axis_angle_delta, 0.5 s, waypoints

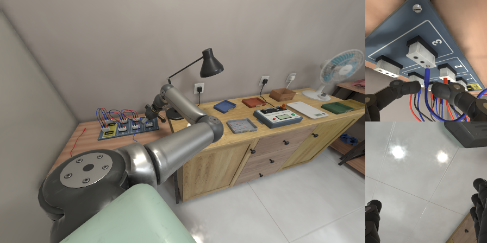R 323 -411 -6, 0 0 -100, 0 100 0, 126, tips 0 -75 145, 23 74 147, 0 74 147, -23 74 147. L 394 686 58, -21 59 -78, -94 -35 -2, 13, tips 0 16 129, 23 -101 131, 0 -14 131, -23 -101 131. Base. Head 45 38. Camera 115 60 552, 55 56 -62, 71 -71 0

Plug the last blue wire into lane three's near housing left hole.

right position: 0.0 0.0 0.0; rotation: -0.66 -0.66 -0.37 0.1
left position: 0.0 0.1 0.2; rotation: -0.87 0.50 0.00 0.2; gripper: 0.3; thumb: 0.0 -0.5 0.0; index: 0.0 -0.2 -0.2; middle: 0.0 0.5 0.0; ring: 0.0 -0.2 -0.1
base: 0.0 0.0 0.0
